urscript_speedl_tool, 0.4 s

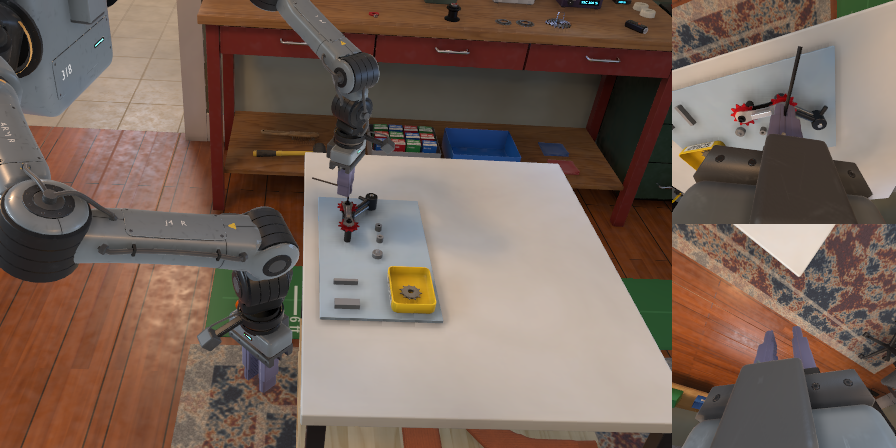R -62 874 770, 0 100 0, 72 0 -69, 25. L 82 883 1351, 0 100 0, 40 0 92, 3. Base. Camera 984, 4 59 81, 100 -7 0

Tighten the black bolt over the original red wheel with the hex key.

speedl(in_tool([0.000, 0.000, 0.000, 0.00, 0.00, 0.00]), a=5) # right
rq_move(187) # right
speedl(in_tool([-0.009, -0.020, -0.001, 0.00, 0.00, -2.21]), a=5) # left
rq_move(255) # left
set_base([0.000, 0.000, 0.000])
